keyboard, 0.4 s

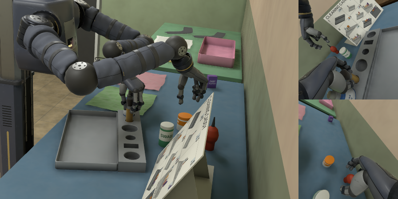R 184 499 1282, 0 100 0, 79 0 61, 55, tips 15 11 124, 24 82 125, 6 82 125, -10 40 66, -21 40 59. L -17 583 1352, 3 100 -1, -82 3 58, 18, tips 16 -29 124, 24 -62 125, 7 -62 125, -10 -43 56, -22 -42 50. Base. Camera 669, 3 37 93, 100 -9 0

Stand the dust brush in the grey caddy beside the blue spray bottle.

L> f18 x15 thumb 0 -1 0 middle -1 -1 1
